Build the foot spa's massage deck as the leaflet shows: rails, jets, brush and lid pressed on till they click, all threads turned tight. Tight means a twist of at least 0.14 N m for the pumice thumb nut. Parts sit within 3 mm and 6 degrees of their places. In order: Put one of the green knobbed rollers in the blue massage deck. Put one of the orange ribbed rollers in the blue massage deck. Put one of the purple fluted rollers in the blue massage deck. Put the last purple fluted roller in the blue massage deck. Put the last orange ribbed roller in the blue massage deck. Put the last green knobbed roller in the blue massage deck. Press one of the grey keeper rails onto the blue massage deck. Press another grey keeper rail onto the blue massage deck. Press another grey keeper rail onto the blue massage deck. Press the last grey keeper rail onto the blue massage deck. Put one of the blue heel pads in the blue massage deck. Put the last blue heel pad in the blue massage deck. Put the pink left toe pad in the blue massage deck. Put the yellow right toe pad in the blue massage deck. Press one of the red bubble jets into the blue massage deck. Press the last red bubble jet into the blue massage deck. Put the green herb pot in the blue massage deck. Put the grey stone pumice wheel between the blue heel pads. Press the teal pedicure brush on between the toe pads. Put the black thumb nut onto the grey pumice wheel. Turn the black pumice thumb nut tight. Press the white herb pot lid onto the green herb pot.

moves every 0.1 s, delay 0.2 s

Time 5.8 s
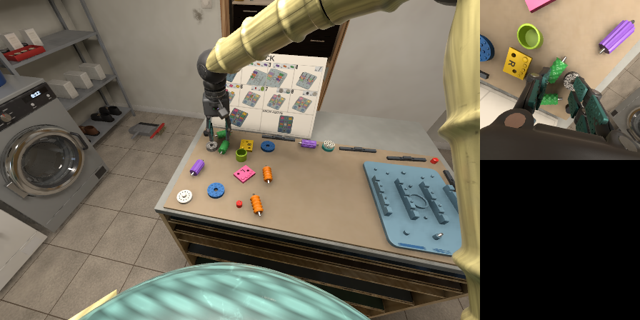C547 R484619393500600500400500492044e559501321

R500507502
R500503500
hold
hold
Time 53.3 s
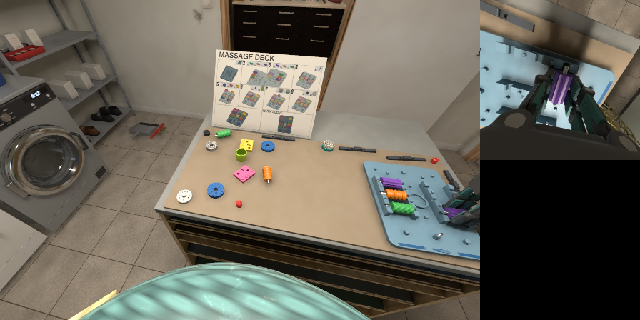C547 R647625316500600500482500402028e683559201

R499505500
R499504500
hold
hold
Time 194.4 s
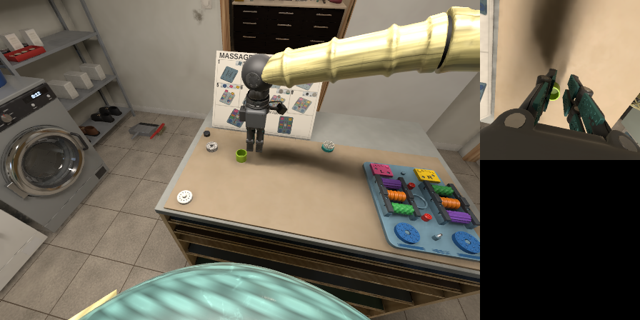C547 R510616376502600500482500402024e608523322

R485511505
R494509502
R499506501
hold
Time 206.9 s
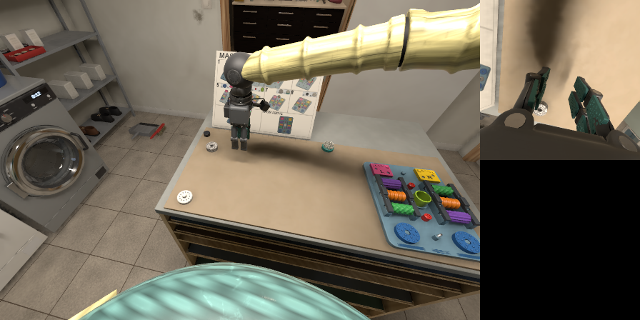C547 R500617382501600499482500402047e603525325

R455505518e458511516
R463506515e465509512
R472509511e473510510
R482510508
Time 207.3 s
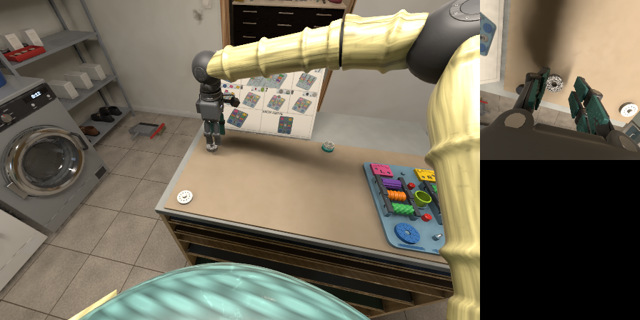C547 R479619390501600499482500402047e582529334

R492510504
R499507501
R501503500
hold
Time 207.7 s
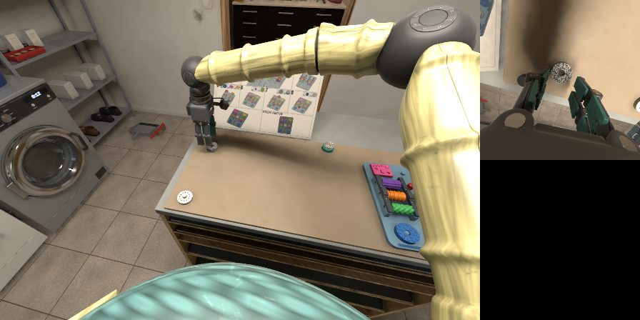C547 R472623393500600500482500402047e573533337

hold
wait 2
R502503500500500500513
R504507499
R507512498
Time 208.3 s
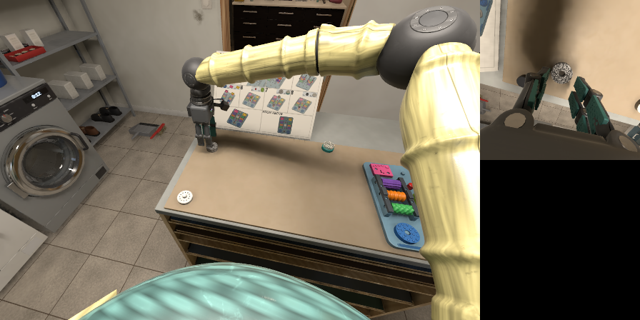C547 R472624393500600500482500402047e573533337

R508515498
R505515499
R502513500e503510503
R501509499e502507502
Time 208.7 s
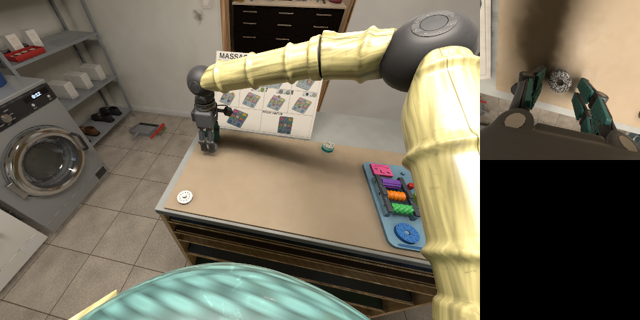C547 R475630392500600500482500402060e575534338

R501505499
R500501500
R499501500
hold
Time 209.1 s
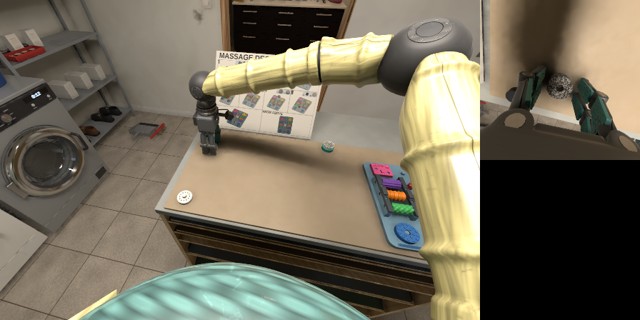C547 R476633392500600500482500402060e576536338

hold
hold
R500499500500500500474
hold
hold
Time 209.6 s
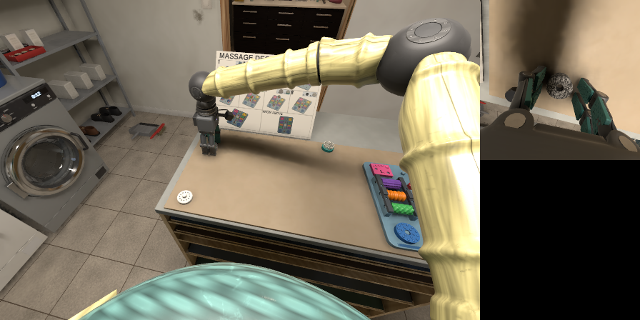C547 R475633392500600500482500402060e576537338

hold
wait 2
R500497499
R500492499
R502483499
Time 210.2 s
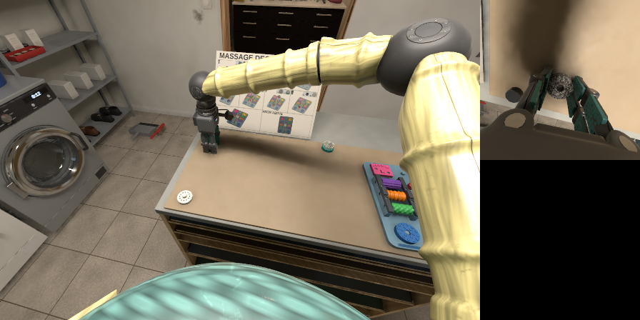C547 R475633392500600500482500402039e576536338

R505473497e508488494
R517470490e521484489
R534475480e537481483
R547484473e548482479
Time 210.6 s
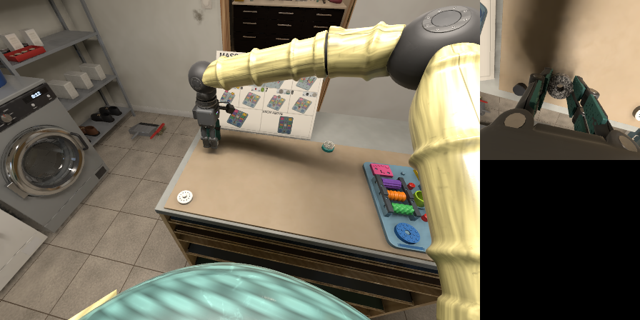C547 R477624391500600500482500402039e578533336

R552492471e551486477
R553498470e553490475
R553499469e551492473
R553499469e550494471
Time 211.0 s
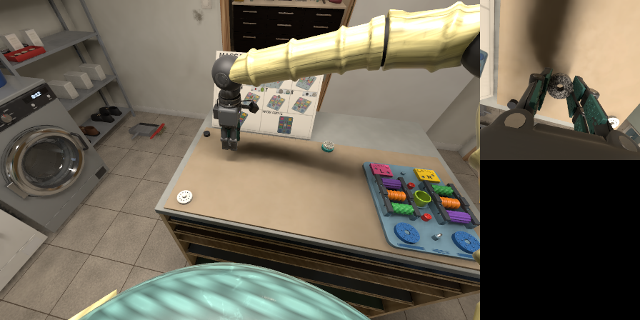C547 R500618377500600501482501402039e603524325

R553499469e549495468
R554500469e549496465
R554500469e548499463
R554499469e547501460
